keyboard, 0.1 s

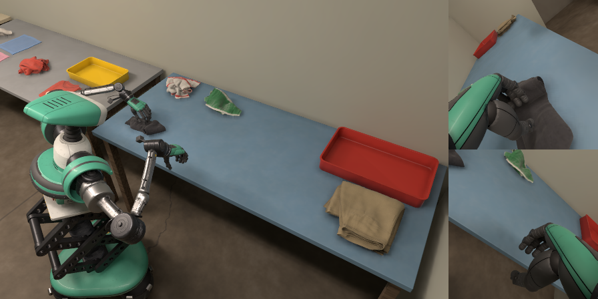R -256 1127 1118, -1 100 0, 54 0 84, 40, tips 15 19 124, 21 74 125, 4 75 126, -12 75 122, -28 77 109. L -498 1249 1580, 18 98 -12, -82 21 52, 31, tips 15 -24 124, 21 -69 125, 4 -70 125, -12 -70 121, -27 -71 109. Base. Camera 1296, -2 68 73, 100 3 0

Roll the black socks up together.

L> r3 i1 j2
